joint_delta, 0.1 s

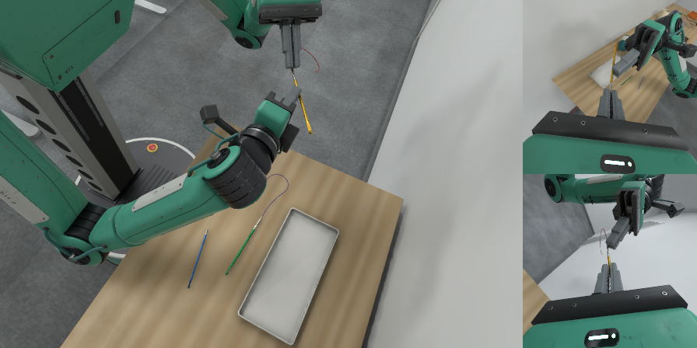R joints 31 9 -21 107 -92 70 -127, 554 45 317, 3 100 -9, 11 8 99, 4. L joints 35 21 -13 132 -121 98 0, 522 112 328, 46 -64 -62, -82 -58 0, 3. Torso joints 677. Camera 655 -363 754, -16 47 -87, 90 44 7

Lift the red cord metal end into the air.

R498498497503496497503497 L500500500500500500500498
